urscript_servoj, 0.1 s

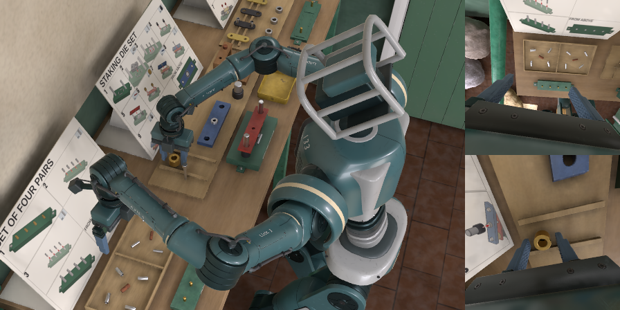R joints 90 1 -106 63 -82 76 -39, 520 31 32, 0 0 -100, -99 -16 0, 50. L joints -19 119 28 92 118 -95 15, 411 436 282, 0 0 -100, 0 -100 0, 110. Torso joints 386. Base. Camera -191 1102 1608, 28 -57 -77, -89 -46 2
servoj([1.5787, 0.0147, -1.8453, 1.0912, -1.4306, 1.3346, -0.6741]) # right
rq_move(139) # right
servoj([-0.3312, 2.0788, 0.4863, 1.6017, 2.0536, -1.6551, 0.2589]) # left
rq_move(0) # left
set_torso([0.386])
set_base([0.000, 0.000, 0.0000])

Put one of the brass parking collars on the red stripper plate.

servoj([1.5727, 0.0142, -1.8482, 1.0903, -1.4350, 1.3283, -0.6732]) # right
